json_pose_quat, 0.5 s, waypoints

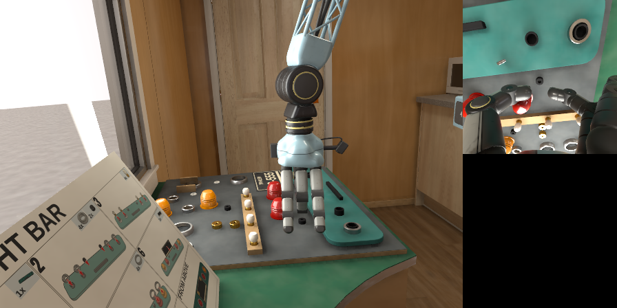R 571 141 57, 1 1 -100, -6 100 1, 28, tips 0 -27 158, 30 124 158, 0 24 160, -30 119 162. Base. Camera 550 847 381, 24 -94 -26, -97 -22 -9
{"arm": {"position": [0.571, 0.141, 0.057], "rotation": [0.003, -0.031, 1.000, 0.003], "gripper": 0.028, "thumb": [0.000, -0.027, 0.158], "index": [0.030, 0.124, 0.158], "middle": [0.000, 0.024, 0.160], "ring": [-0.030, 0.119, 0.162]}, "base": [0.000, 0.000, 0.000]}

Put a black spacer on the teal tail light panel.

{"arm": {"position": [0.572, 0.142, 0.016], "gripper": 0.021, "thumb": [0.000, -0.022, 0.158], "index": [0.030, 0.125, 0.157], "middle": [0.000, 0.019, 0.160], "ring": [-0.030, 0.125, 0.157]}}
